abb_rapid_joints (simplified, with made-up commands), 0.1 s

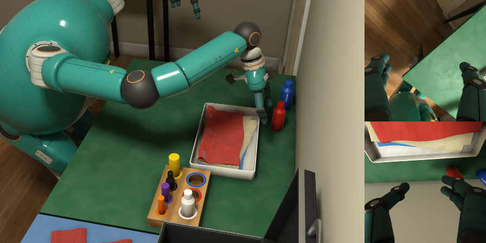R joints 121 53 -62 68 79 -93 -49, 704 -175 133, 30 1 -95, -1 100 0, 59, tips 0 -39 145, 12 38 146, -12 37 147. L joints 144 106 -77 127 -61 103 11, 382 306 203, 8 0 -100, 71 -71 6, 126, tips 0 75 145, 12 -74 146, -12 -74 146. Torso joints 294. Base. Camera 677 -1164 847, -16 77 -62, 98 21 0
T_ROB_R: MoveAbsJ [121.3,53.4,-62.1,68.3,78.9,-92.5,-49.5], v10, fine, tool0;
T_ROB_R: g_MoveTo 58.9;
T_ROB_R: Set_thumb [0.0,-38.6,145.5];
T_ROB_R: Set_index [11.5,37.6,146.3];
T_ROB_R: Set_middle [-11.5,37.3,146.8];
T_ROB_L: MoveAbsJ [144.3,105.7,-76.6,126.8,-61.5,102.8,10.8], v10, fine, tool0;
T_ROB_L: g_MoveTo 126.1;
T_ROB_L: Set_thumb [0.0,74.8,145.2];
T_ROB_L: Set_index [11.5,-73.7,146.5];
T_ROB_L: Set_middle [-11.5,-73.7,146.4];
Set_torso [293.6];
Set_base [0.0,0.0,0.0];

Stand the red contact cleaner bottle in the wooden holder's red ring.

T_ROB_R: MoveAbsJ [122.5,47.7,-62.4,62.2,77.4,-90.8,-52.3], v300, fine, tool0;
T_ROB_R: g_MoveTo 59.5;
T_ROB_R: Set_thumb [0.0,-38.8,145.5];
T_ROB_R: Set_index [11.5,38.0,146.3];
T_ROB_R: Set_middle [-11.5,37.7,146.8];
T_ROB_L: Set_thumb [0.0,75.4,146.0];
T_ROB_L: Set_index [11.5,-74.0,146.4];
T_ROB_L: Set_middle [-11.5,-74.1,146.4];
